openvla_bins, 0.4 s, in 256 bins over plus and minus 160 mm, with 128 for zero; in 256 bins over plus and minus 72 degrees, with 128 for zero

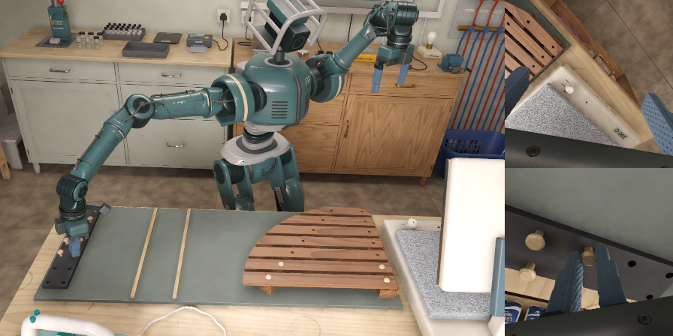R -506 233 1249, -17 87 47, 58 47 -66, 15. L 416 -256 1343, -5 84 54, 81 -29 52, 110. Base. Camera 952, 5 -83 -55

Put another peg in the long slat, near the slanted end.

130 111 117 128 128 128 0 128 128 128 128 128 128 255 128 128 128
